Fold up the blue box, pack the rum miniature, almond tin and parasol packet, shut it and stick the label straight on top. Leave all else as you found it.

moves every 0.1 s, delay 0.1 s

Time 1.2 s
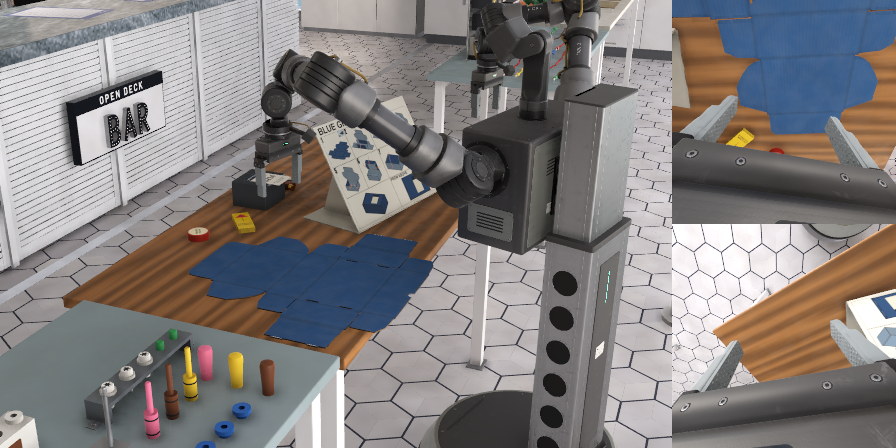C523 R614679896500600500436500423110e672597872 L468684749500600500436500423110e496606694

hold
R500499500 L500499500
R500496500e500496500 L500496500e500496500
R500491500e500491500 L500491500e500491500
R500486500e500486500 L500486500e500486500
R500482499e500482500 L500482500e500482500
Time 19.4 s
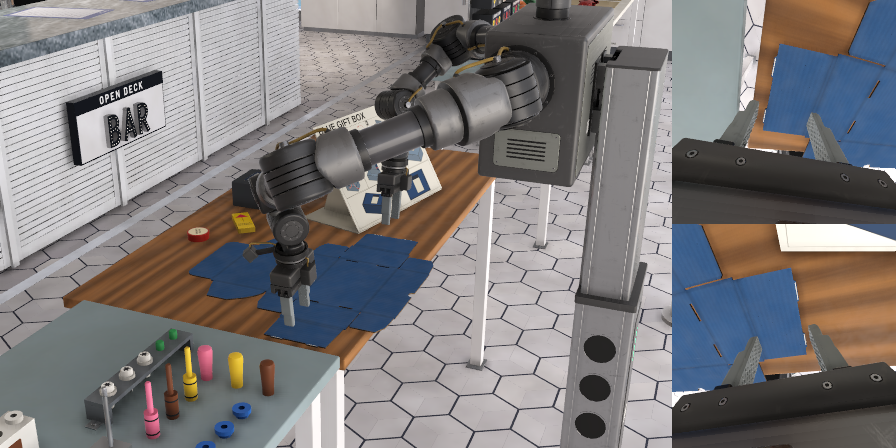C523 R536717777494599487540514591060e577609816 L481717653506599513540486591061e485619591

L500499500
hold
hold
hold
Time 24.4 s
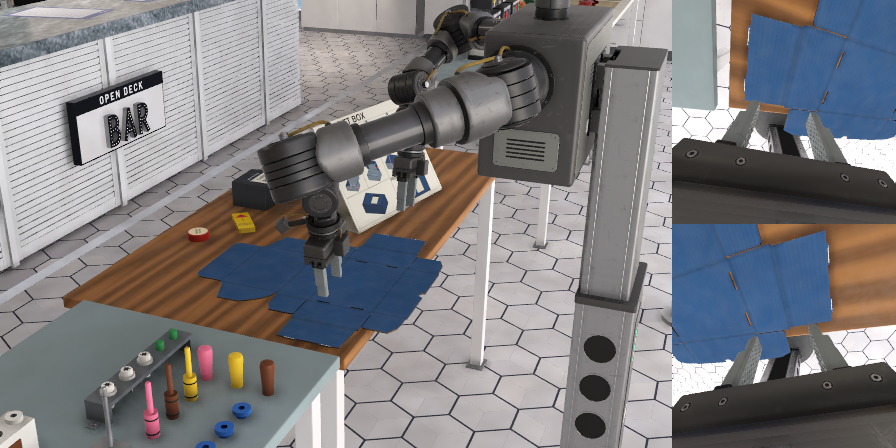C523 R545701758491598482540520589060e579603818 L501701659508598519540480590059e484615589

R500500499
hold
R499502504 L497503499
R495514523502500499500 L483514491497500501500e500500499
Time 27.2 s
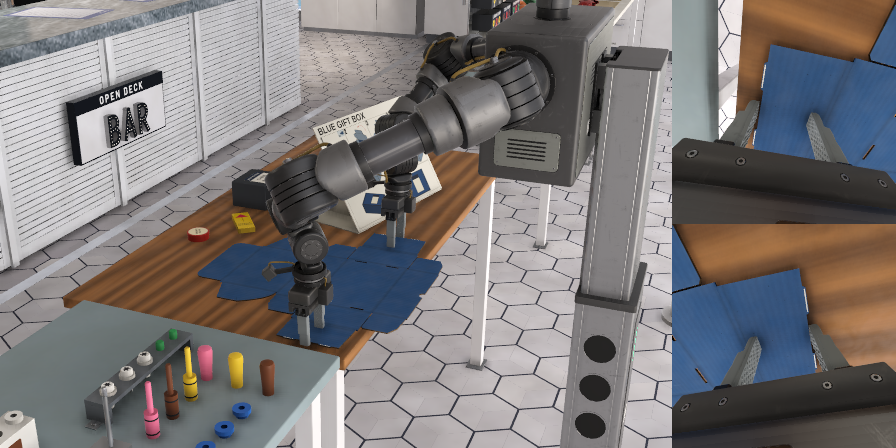C523 R539730773497600494540507591061e573619810 L488730655502600506540494592061e486629599

hold
hold
R498498496497500501500 L503499506
R498496495 L503497506504500498500
R497494494496499502500 L502494504505500498500
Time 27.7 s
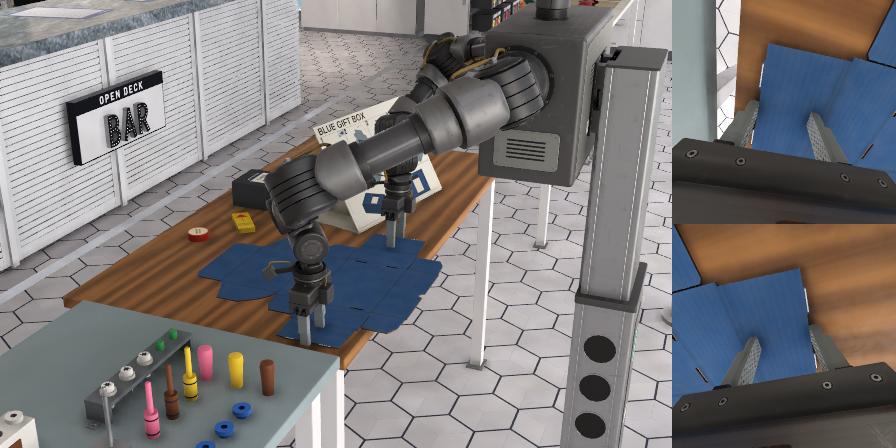C523 R539730773497600493540508591062e574619811 L489730656503600506539493592061e486629599

R497492492495499502500 L501492502505500498500
R496490491494500503500 L501490502506500498500
R496488491494500503500 L501488503506500498500
R496486490 L502486505505500498500
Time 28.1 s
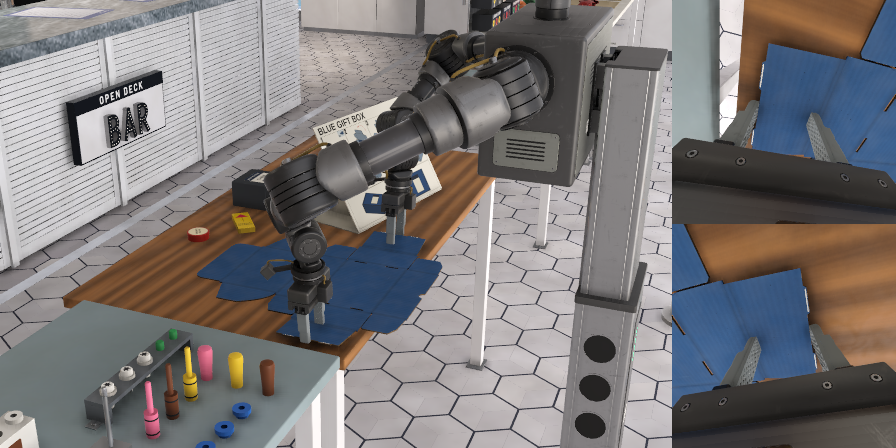C523 R539727772495599488539513591062e576617813 L488727655504599511539488591061e487627593

R496484490 L503484508
R495483489 L504483510
R494483487 L505483512
R493482485e493490498 L506482515
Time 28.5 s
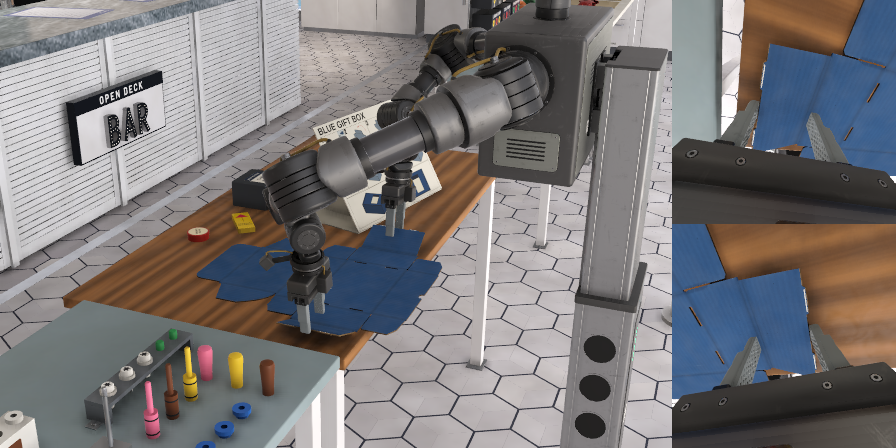C523 R538720770495599487539514591062e575613814 L489721656505599513539486591061e486623593

R492483483e491489497 L507483517
R492485482 L507485519
R492487482 L508487519
R492489482 L508488518
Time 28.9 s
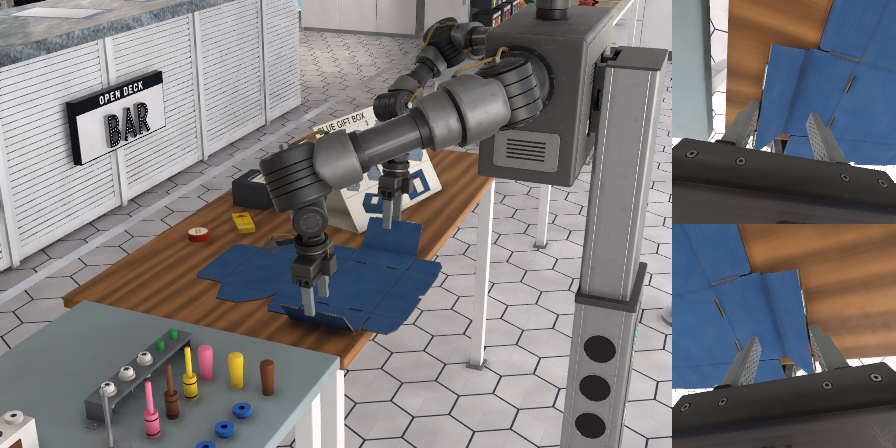C523 R535714764494599486539515591060e571609812 L491714662506599514539485591060e484621598

R494492485 L506491515
R501499500 L500499500e499496500
R508508517 L493508483
R512518526 L489517474
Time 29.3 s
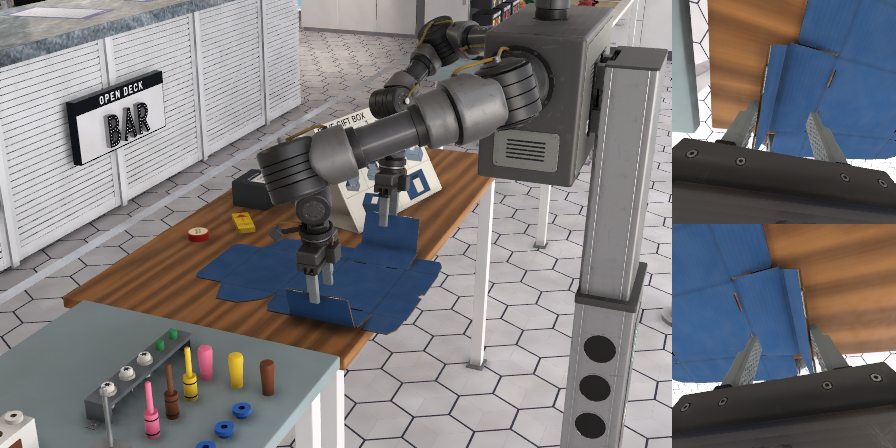C523 R534712762494599486539515591060e572609812 L492712665506599514539485591059e484620597

R512522526 L489521473
R510516525 L490516475
R509505522 L491505478
R505483511 L496484489
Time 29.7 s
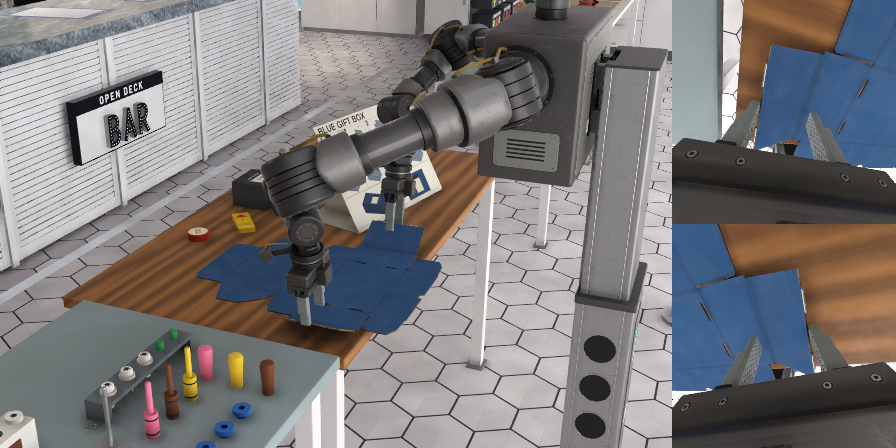C523 R539719772494599485539516591060e579612816 L488719654506599515539484591059e486622589

R502466497e502475506 L503466501
R504463484499500500500 L514462509501500500500
R508470474498500500500 L524469512502500499500
R512476466497500501500 L533477514503500498500
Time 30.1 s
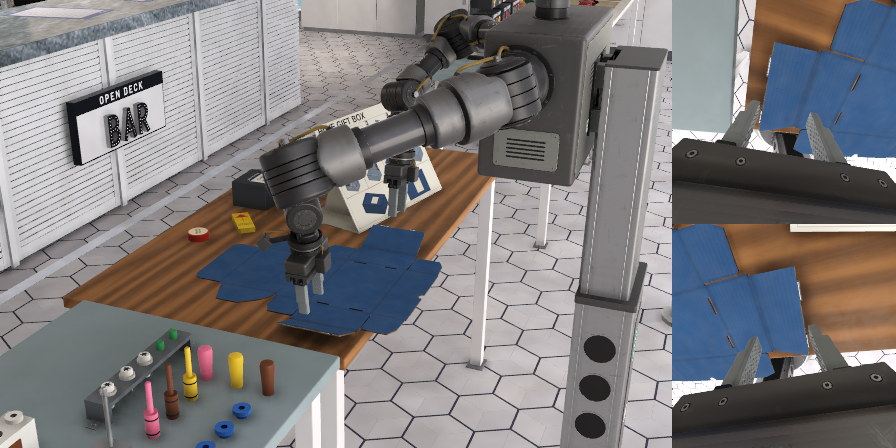C523 R541707770494599484539517591060e580604818 L491707654506599516539483591059e485615587

R514482465496500501500 L536483515503500498500
R510489475497500501500 L525490511
L509496504
hold
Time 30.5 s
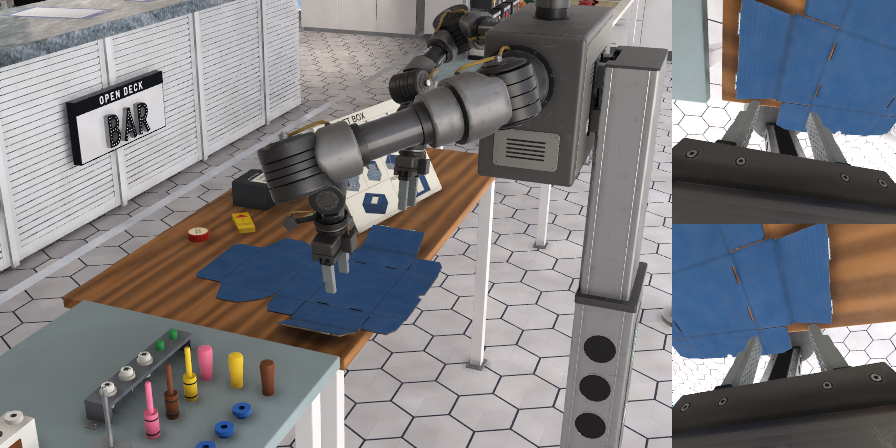C523 R545700758492598481539521590060e579603818 L502701659508598519538480590059e484615589

hold
hold
hold
R501500500
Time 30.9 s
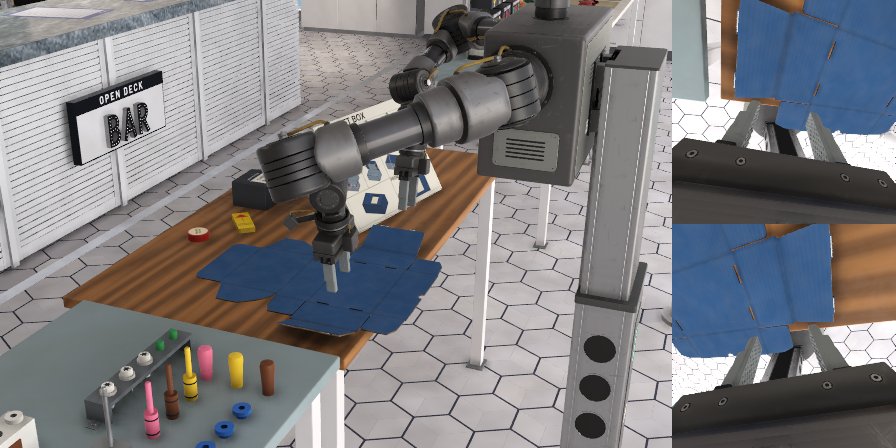C523 R545700758492598481539521590060e579603818 L502701659508598519538479590059e484615589

R502501500
hold
hold
hold
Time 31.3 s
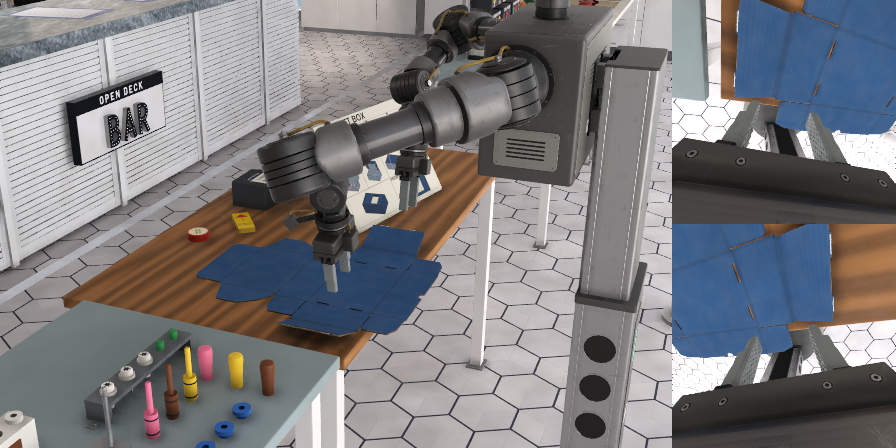C523 R545701758492598481539521590060e579603818 L502701659508598519538479590059e484615589

R485502487497515496495 L513502506503485496490
R471504474495530493489 L525504512506470491480e506513493
R463505468494537491500 L531506514507463488500e508517492
R462505468494537491495 L529506515507463488489
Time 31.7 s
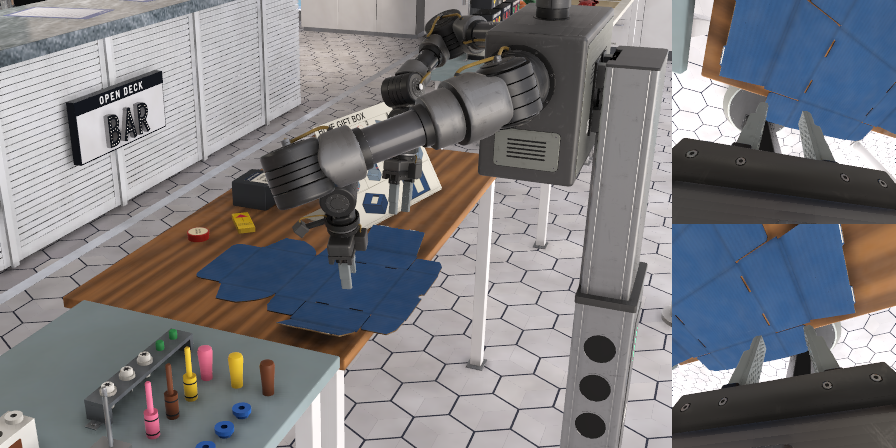C523 R536702750493597477568521570049e570606812 L510702663510595528504471596039e486619587

R463506468493538491500 L530505516507463488500
R465506469493537492495e475513475 L530504516507463489489
R464506470494537492500 L530504515507462489500
R463505469494537492494 L529505515507462488491
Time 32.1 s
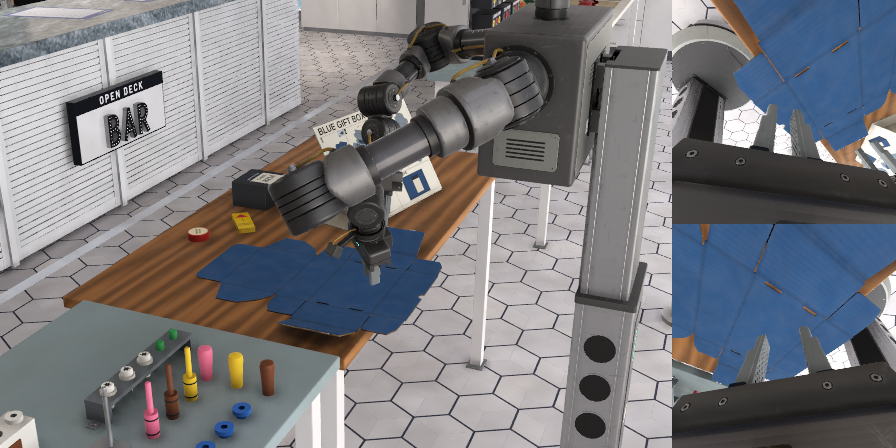C523 R520705737492596472596515523039e559612801 L523704670506591542449467579018e491630585

R464505469494537492500 L528505514507463488500
R465507470493536492497 L528505514507464489493
R471515475494530493500 L528510511506469490500
R478526482496523495500 L529518507505475492500
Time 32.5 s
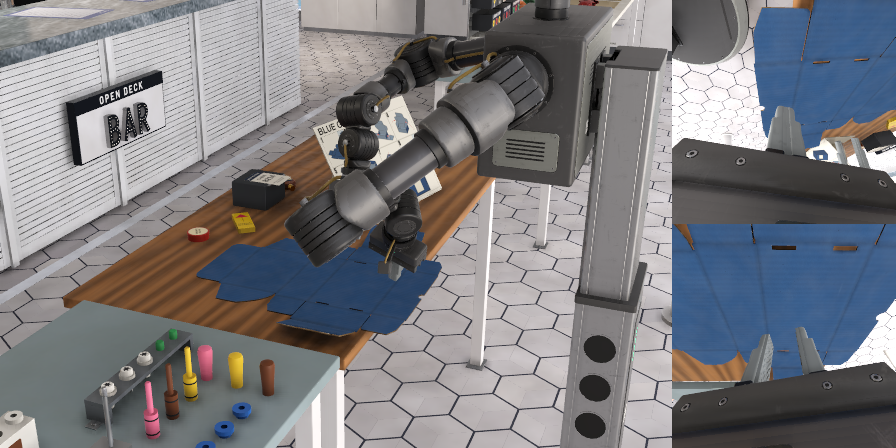C523 R506708725488594469596503473030e552620789 L535707675496586551413472540000e499644585

R487540489498514497500 L531531499503484495500e557548470
R495548495 L529538491501493498500e565542463
R500539499500501501500 L518528490e547525473
R501524501 L506514496e522510487
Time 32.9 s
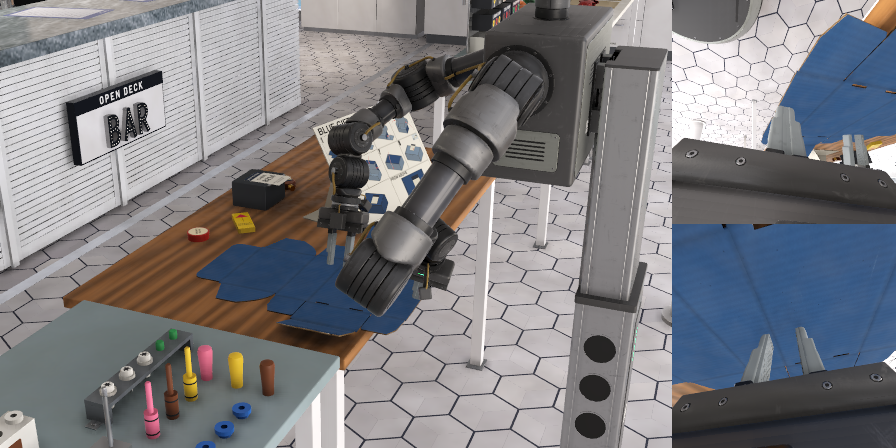C523 R502725721487594468592499460030e551632781 L546720673493585552406477526000e520660574

R500513503 L498517502e511506496
R500509502 L495529503e511508500
R500507501 L494532502e510508502
R501506499 L495527501e507506503
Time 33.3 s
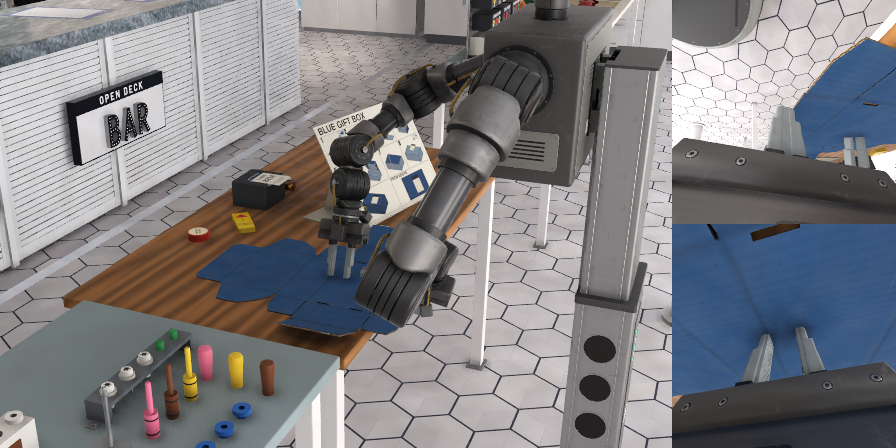C523 R502729722486594468592500460030e552634780 L544730674493585552407476526000e525663574

L493517502e501503504
L491506504e496500504
L492495504e493497503
L495487502e492495501
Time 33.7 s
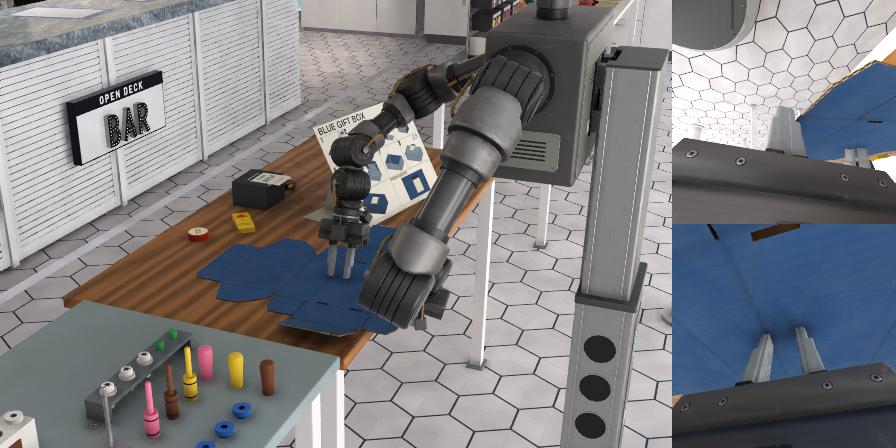C523 R502729722486594468592500460030e552634780 L542733675493585552407476526000e524663575

L495481502e490494500
R501506499 L493477503e487492502
L489475505e482489505
L484474508e478487509
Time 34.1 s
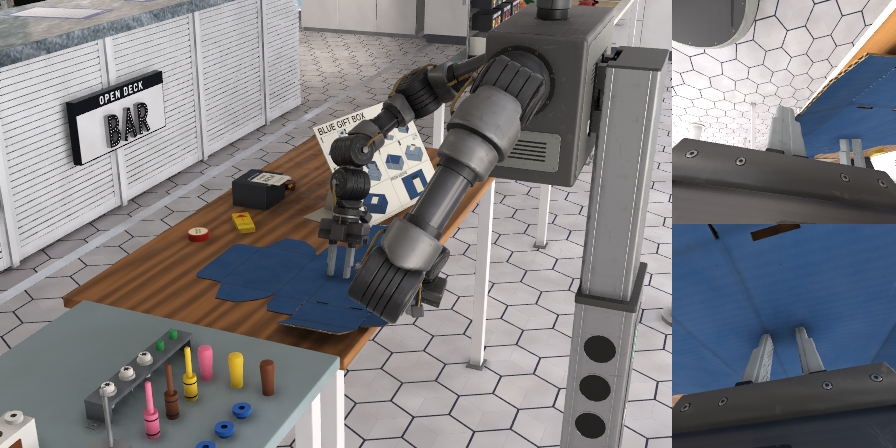C523 R502729722486594469592500460029e552634780 L540725675493585552407476527000e519660576

L479475510501499501500e474485513
L475479512
L471484514
L466488516
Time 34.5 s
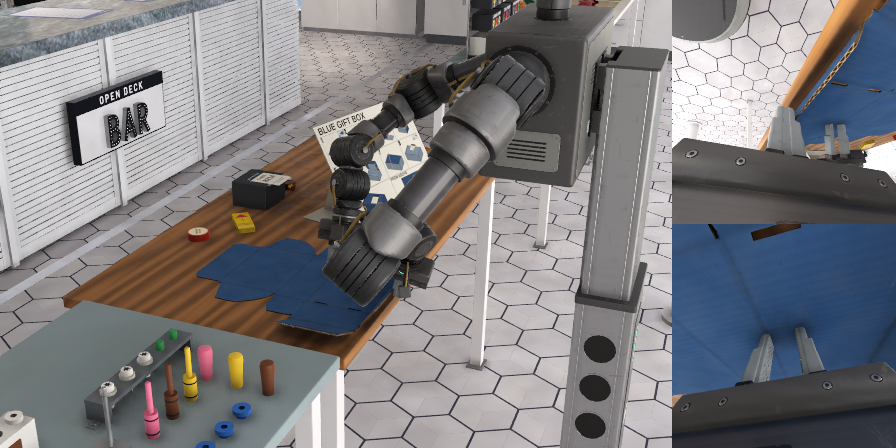C523 R502729722486594469592501460029e552634780 L532716679492585553407475526000e508654582

L463495517
L463502516
L467510514
L472514511
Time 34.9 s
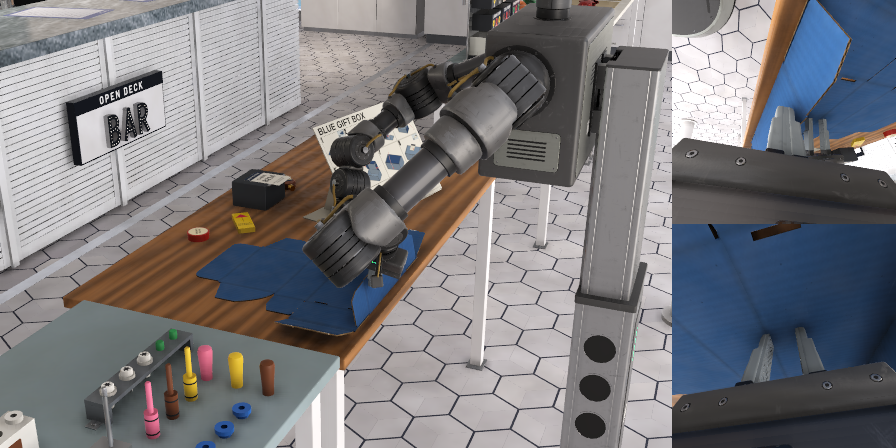C523 R502729722486594469592501460029e552634780 L518716686492585553407475526000e502650587

L483510506
L494504501
L515494492
L536488483e507502488
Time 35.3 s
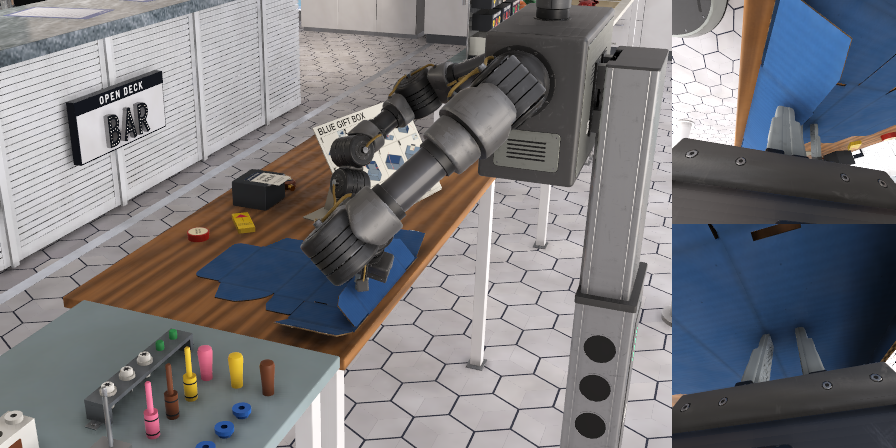C523 R502729722486594468592500460029e552634780 L516718686492585553407475526000e503650587

L548495477499500499500
L546505475498501498520
L531511468494503495500
L513511460489506492540
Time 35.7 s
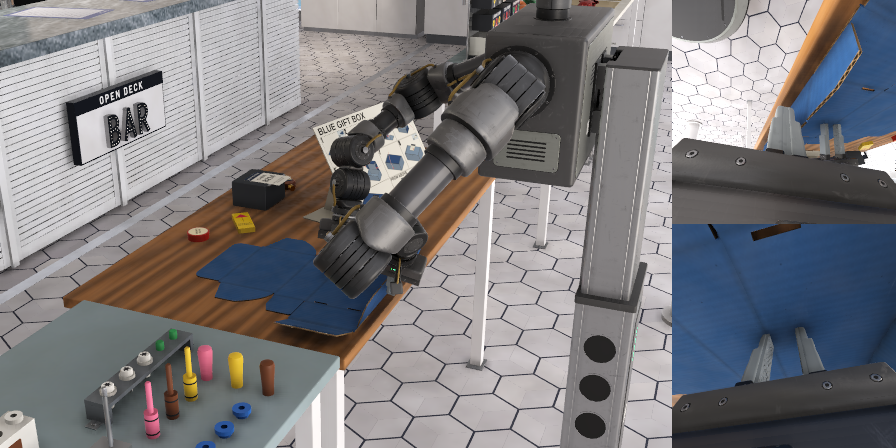C523 R502729722486594469592501460029e552634780 L534718675496587549406479528000e508653581

L500510453485507489500
L494509453483507488540
L484507471488505492533
L473504496494502496540
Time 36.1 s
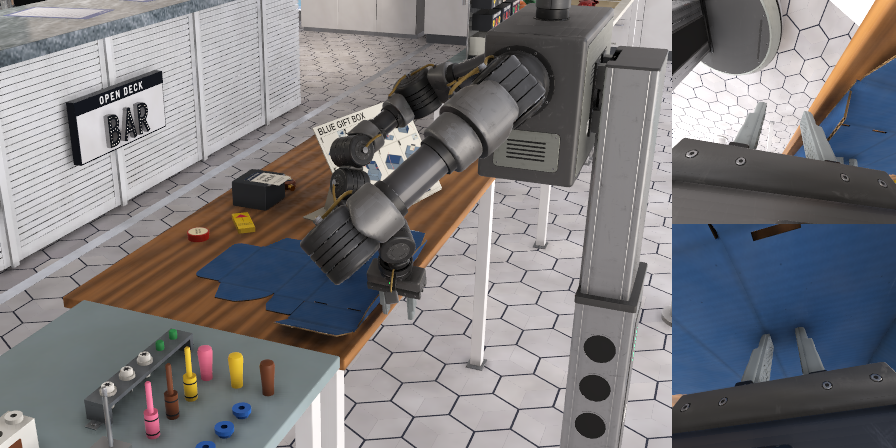C523 R502729722486594469592500460029e552634780 L532722659512594532408498539058e501643579

L467503512498501499526e486490516
L466503519499500500527
L474506530
L481506542
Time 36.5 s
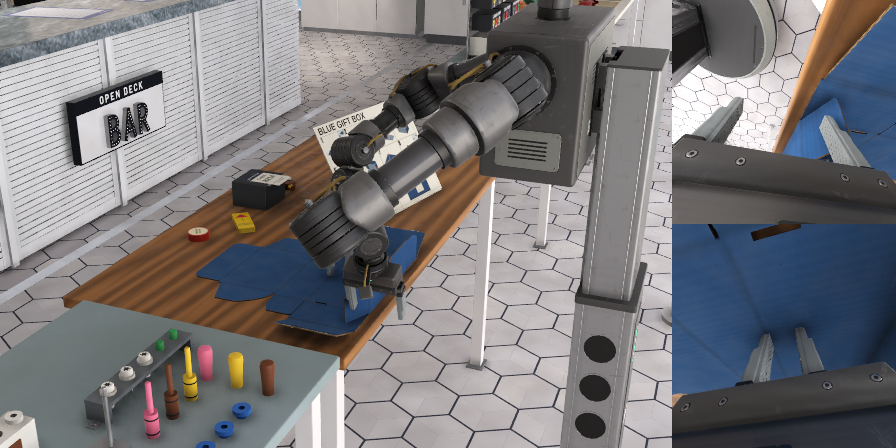C523 R502729722486594469592501460029e552634780 L520722666512594531408499540098e496641586

L499501552
L514499551499500500478
L515499536
L507500516500500501460
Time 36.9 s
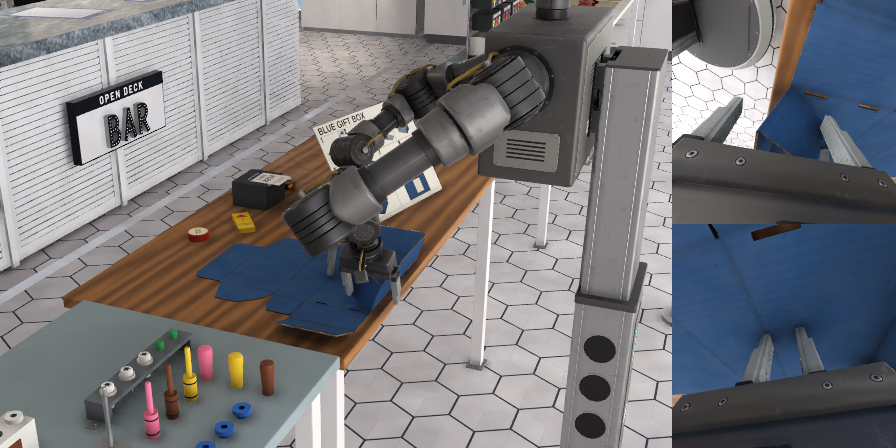C523 R502729722486594468592500460029e552634780 L523722685512595530408499540088e494645607

L502501505501500501464
L502501504501500501460
L501501505501500502469
L501501506501500502462
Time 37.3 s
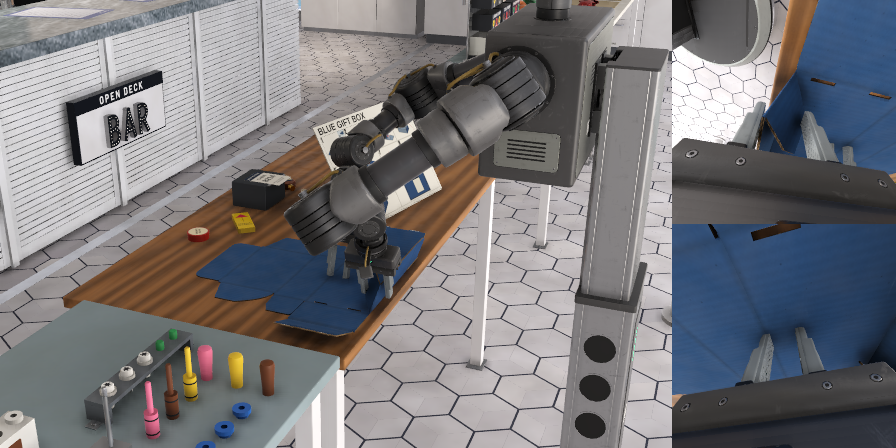C523 R502729722486594469592500460029e552634780 L524722687510594531408497539031e494646609

L502500506501500502500
L502500505501500501492
L502500503500500500495
L501499502500501500495
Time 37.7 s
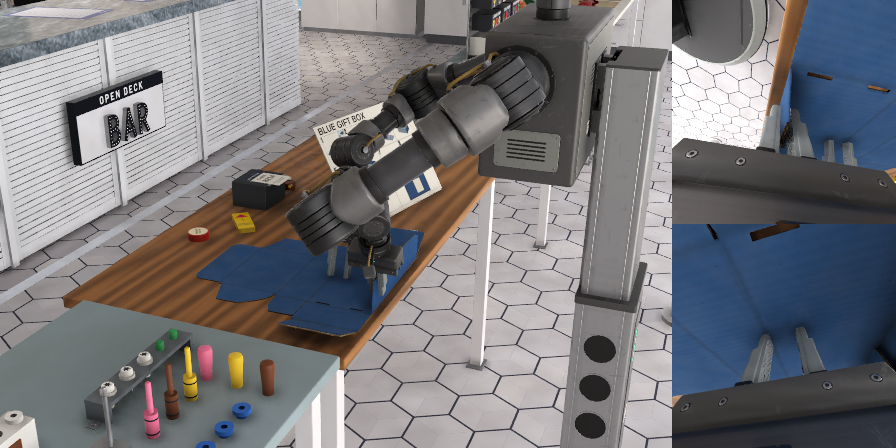C523 R502729722486594469592500461030e552634780 L524722689507594532408494539010e495647610

L501499502500501499495
hold
hold
hold
hold
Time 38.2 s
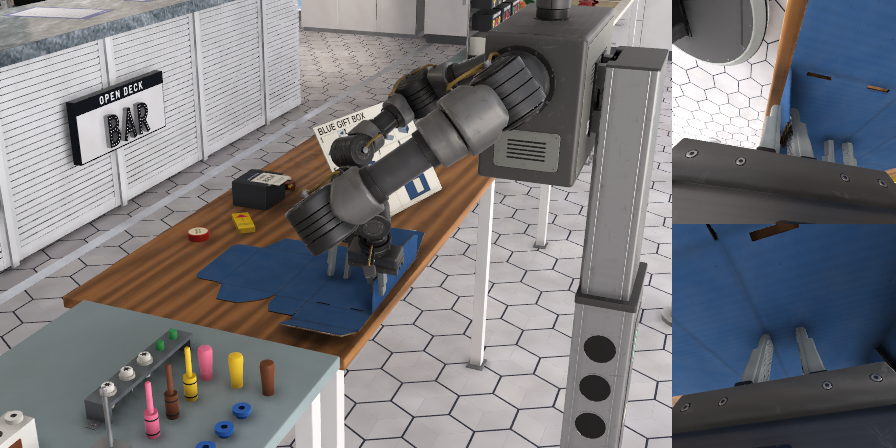C523 R502729722486594469592500461030e552634780 L524722689507595532408494538009e495647611

R504482502
R511460505500500500505e502475523
R525451512501500500500
R541458518501500499507
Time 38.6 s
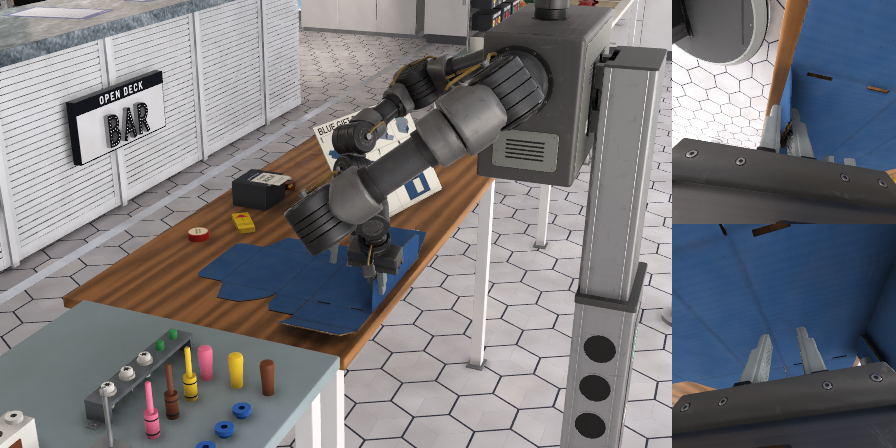C523 R507717724486594469592500460035e554626788 L524722689508595532408495539009e495647611

R550464521 L501500500
R553469522
R557479520e532487535
R559489517
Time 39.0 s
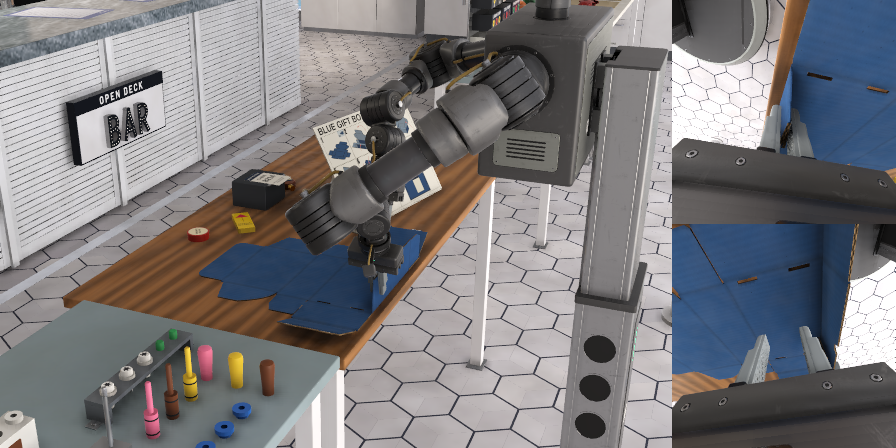C523 R529704733486594470592500460039e566620805 L524722689508594532408495539009e495647611

R563496515
R563501514
R557511512
R547521509
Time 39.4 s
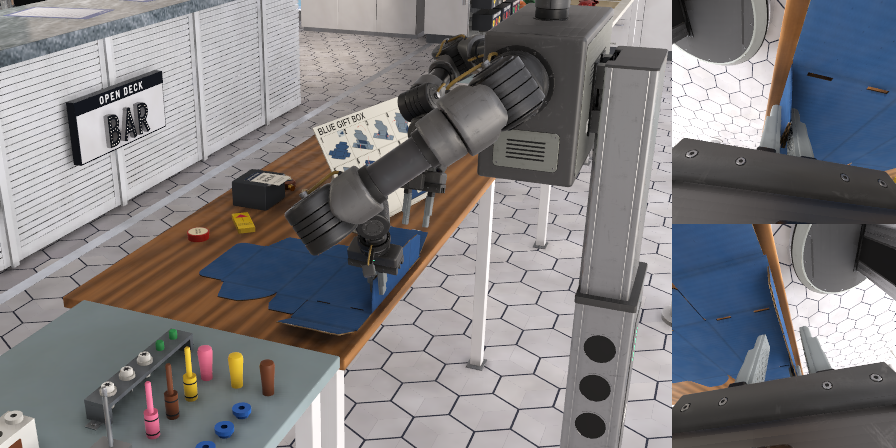C523 R554705738487594469592500460039e583622815 L524722689508594532408495539009e495647611

R531539504
R514549501e520530495
R498537503501500500500e506518494
R484517507501500500523e496505496
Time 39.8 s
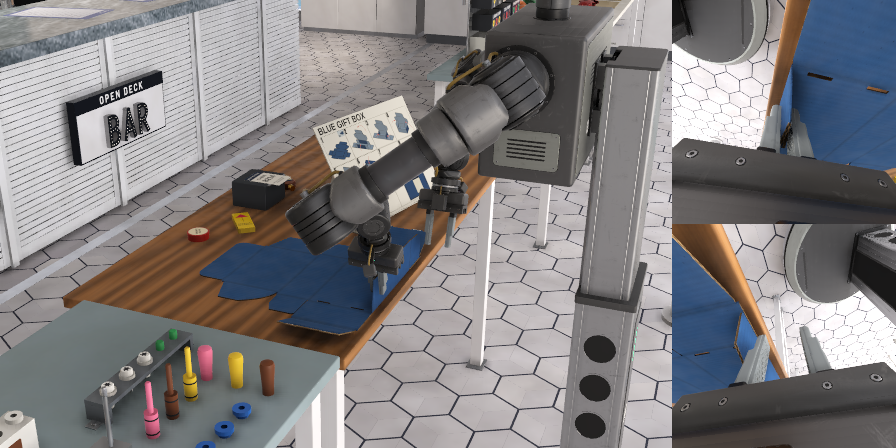C523 R562721740487595470592500460039e592632815 L524722689508594532408495539009e495647611

R472503509e488496497
R466500508500500500537
R461500496
R459499481
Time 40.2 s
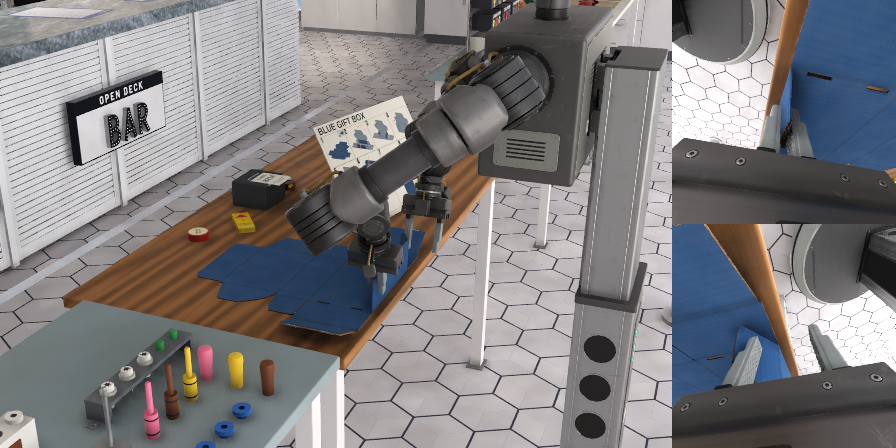C523 R548722742487595470592500461074e585631812 L524722690508594532408495538009e495647611

R465499463
R475499454500500500477
R488500464500500501500
R497500482501500502460
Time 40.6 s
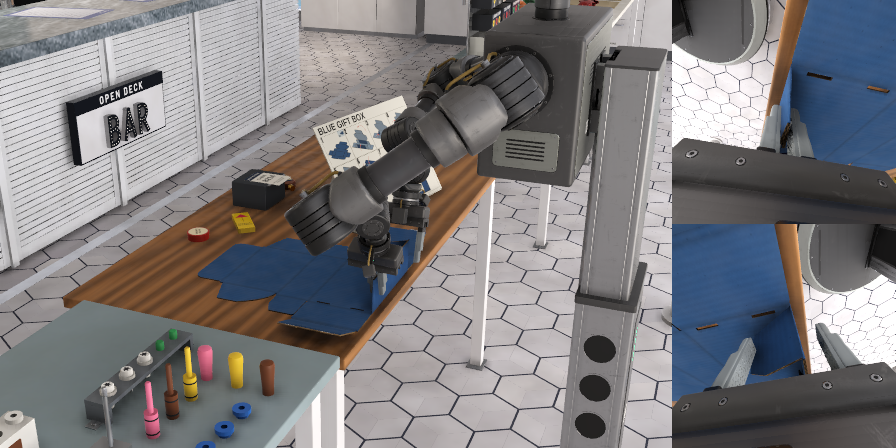C523 R537722726487595470592500460071e571635801 L524722689508594532408495539009e495647611

R503500491501500503460
R503500493501500503460e496501496
R502500492501500502466
R501499492501500502472
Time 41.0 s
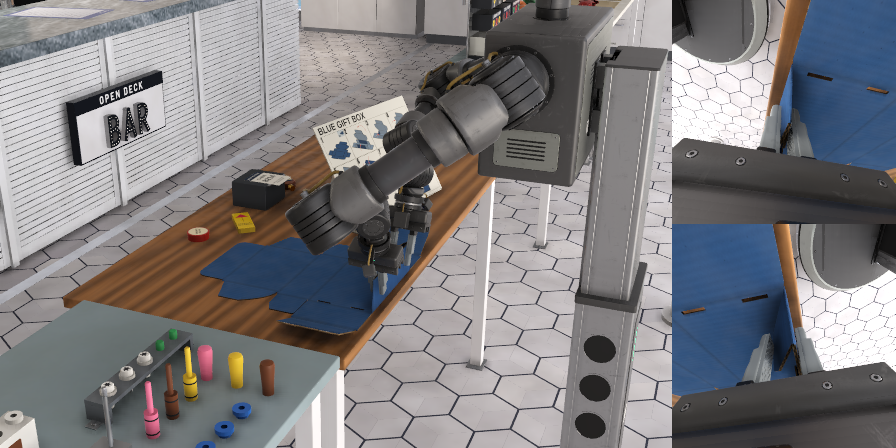C523 R538722723484595472592504460014e569636798 L524722690508594532408495539009e495647611

R500500494
R500500497499500500500 L502500501500501499500
R500500498496499494500 L502501502497501494500
R499500498494500487500 L501501502495501487500e494491512
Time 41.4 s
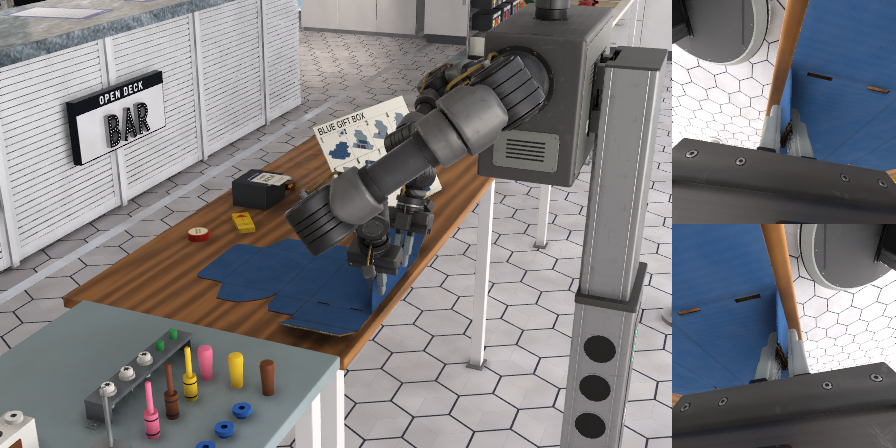C523 R538722722486595471592502460009e568636798 L524722689511595530408498539009e494646611

R498500497492500484500 L500501502493502484500
R498500498493500485515 L499500501494502485515
R500499500496500493500 L499500500498501493500
R502498503501500503536 L499499498501501502539
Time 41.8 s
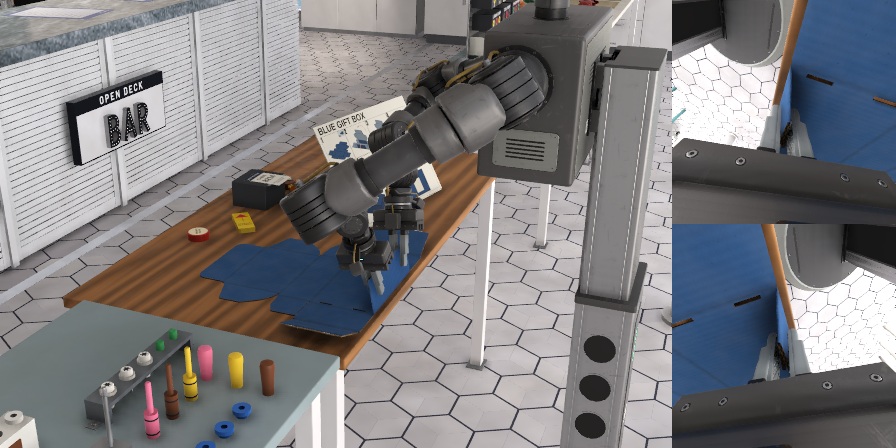C523 R538722722502593463590482460025e565635796 L523723689528593523410518540023e492643615

R503499506503500508500 L498499495503500508500
R503499505504499509534 L498499494504500509535
R502499506504499508500 L497500494504500509500
R502499510504500508500 L495499491504500508500
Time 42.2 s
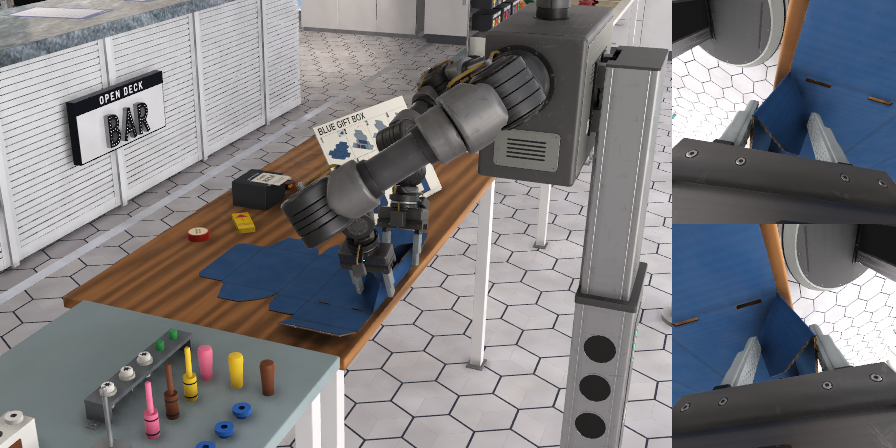C523 R539722724492594468591495460072e569635799 L522722687517594528409505540072e493644610

R508497527502500506500 L486497474502501505500
R514495545502497503495 L477494459501503504495
R506492548504489504500e522478527 L469492464500511506500
R491491541507480506490 L464491479500520510494
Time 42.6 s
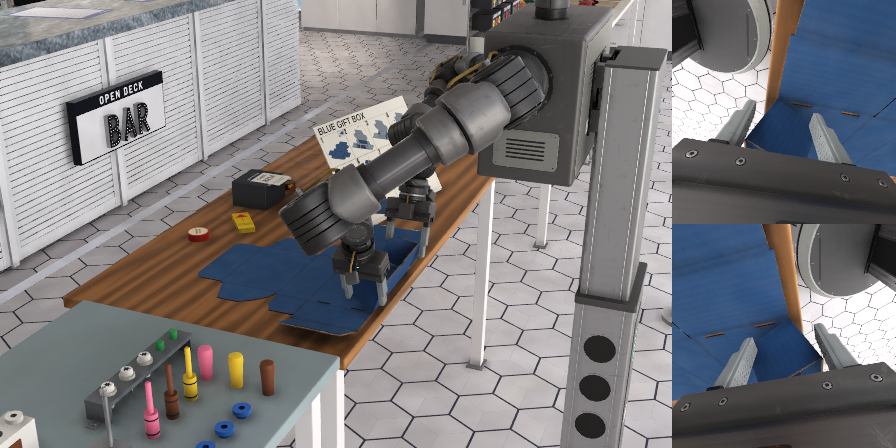C523 R542720739486595472594503466068e579630809 L514720674511595529412496547067e492639595

R477490534510472508500 L458490494500527513500
R469491531511468510500 L456491502499532515500
R467493525510466509500 L460493507499534513500e486479517
R469496521509465507500 L464495510499535511500
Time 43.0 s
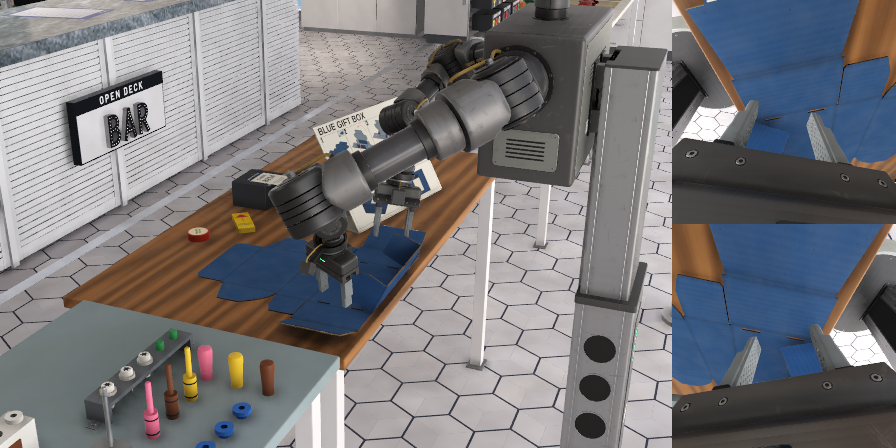C523 R531716752485597479598518510062e575622811 L497717674505597525442482579062e488631598

R469498516508463505500 L466498512498537509500
R469501513507463503497e473486484 L470502513497537507500
R469503512507463502500e471485481 L470503514497537507500
R469503513507463502500e470486478 L469502514497538507500
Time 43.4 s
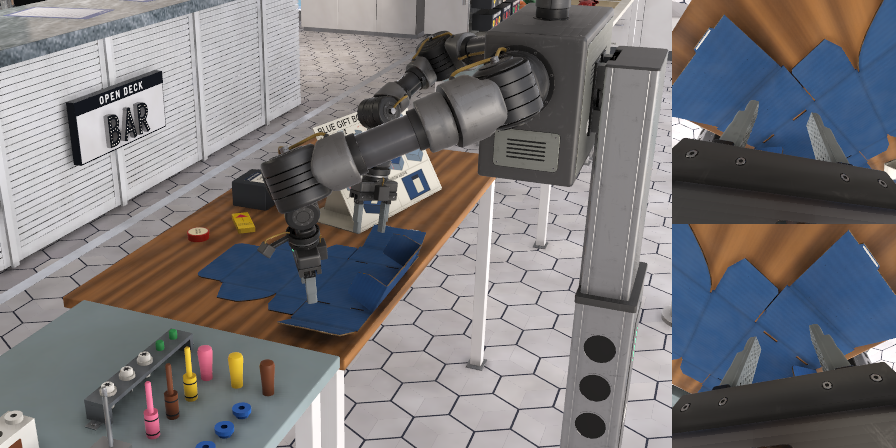C523 R518716758490598483577519561059e564615805 L483717679506598519494481598062e483625610

R470502513507463502500 L469502514497537507500
R471501513506465503500 L471501513498535506500
R481501508504477502500 L482501508499522504500
hold
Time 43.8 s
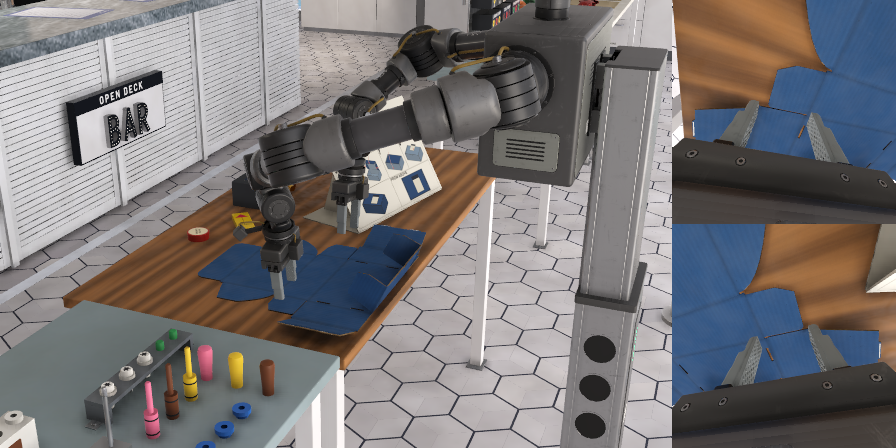C523 R507717763495599487541514590059e554612796 L472717684506599513539486591062e482620623

L500499500500502501500
R501499500
hold
hold
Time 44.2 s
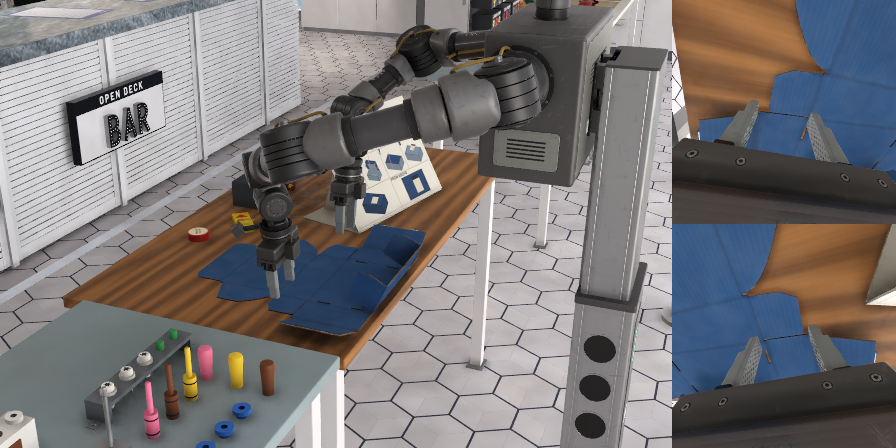C523 R507717763494599487540514591059e554612796 L472717684505599513541486590062e482620623

hold
hold
R500500500
hold
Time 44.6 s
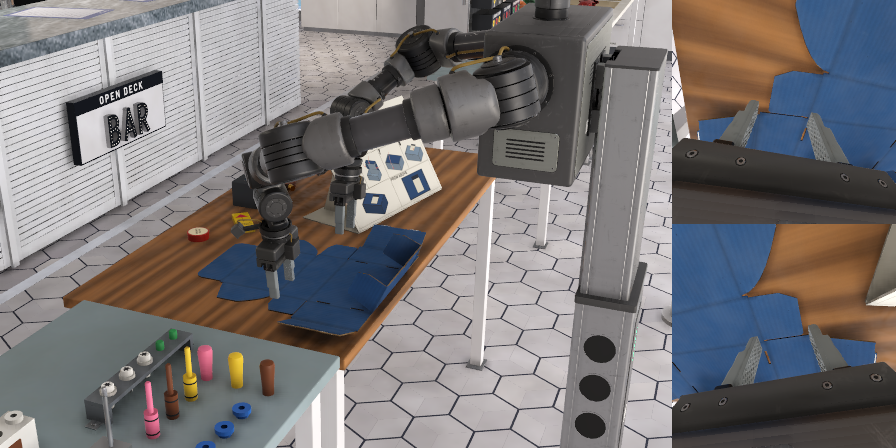C523 R507717763494599487540514591059e554612796 L472717684505599513540486590062e482620623

hold
hold
R496517500503500499500 L499518505497499501500
R493533500505499498500 L499534510495499502500
R494532498 L500533509496499501500
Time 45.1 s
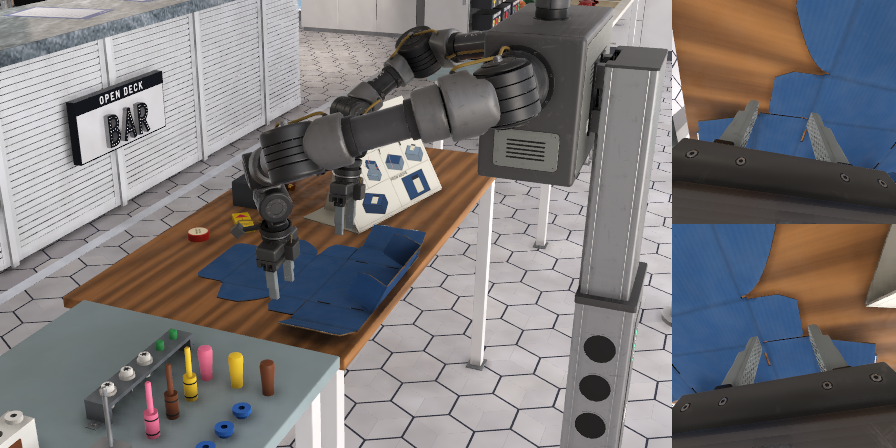C523 R506722763495599490540511591059e551616791 L472722685504599511540488591062e484624629

R496520498 L500520506
R499510497 L502510503
R500506495501500500500 L503505503
R498502494 L503503505
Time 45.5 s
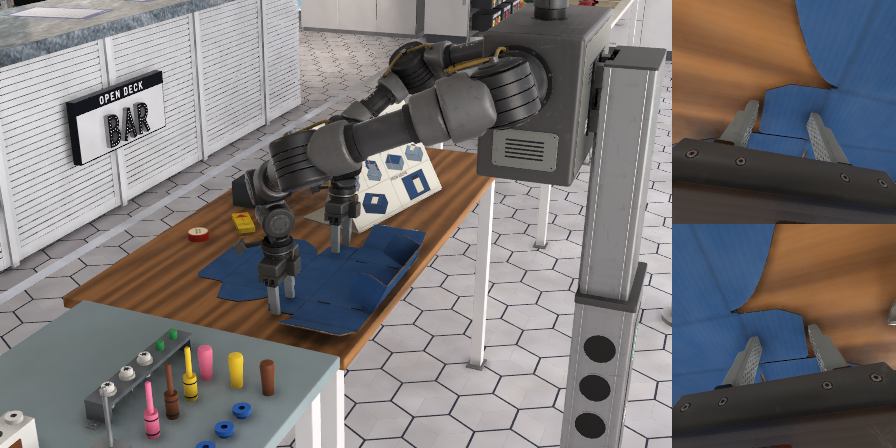C523 R504730763497600492540509591059e550621787 L472730688504600508539491592062e486628634

R497501492 L503502507
R497501495 L503502507500500500497
hold
hold
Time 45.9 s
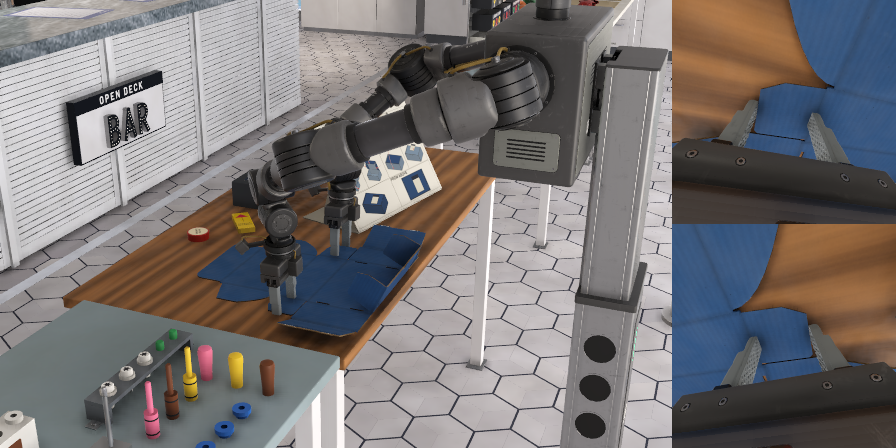C523 R504730761497600493540507591061e549621785 L472730688503600506539493592062e487628636

hold
L503501506
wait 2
R498498496497500501500 L503499506503501498500
R498496496496500501500 L503497506504501498500
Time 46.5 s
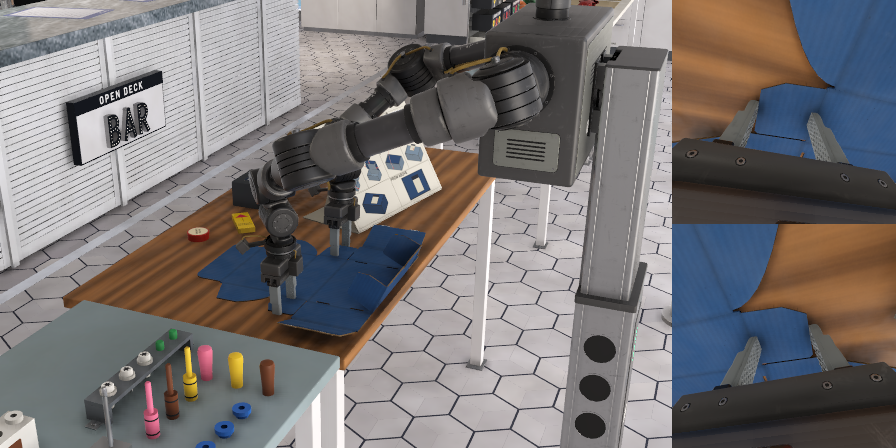C523 R504730761497600494540507591061e549621785 L472730688503600506539494592062e487628636

R499494494 L504494505
R501492492497500502500 L506492503504500499500
R502491490 L507491502
R502490490497500501500 L507490502504500499500
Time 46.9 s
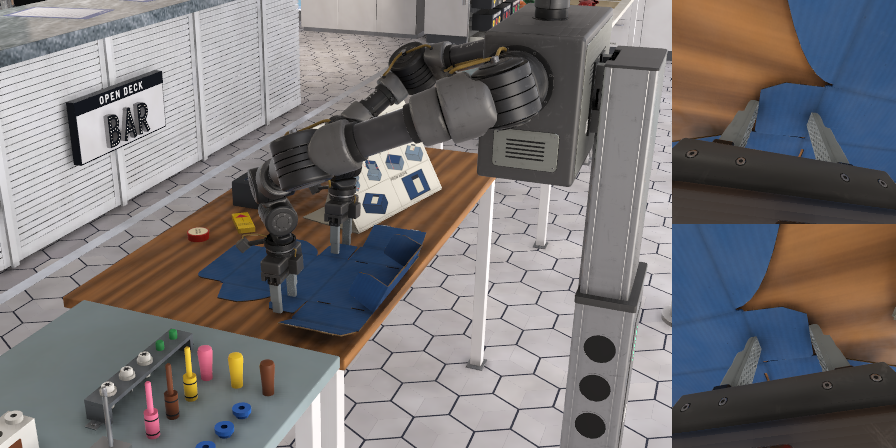C523 R504728761496600491540510591061e550619788 L473728688504600509539491591062e485627632

R500488490496499501500 L506487505504500498500
R498485490 L505485508
R496483489496500502500 L505483511504500498500
R495484487496500502500 L505484513504500498500
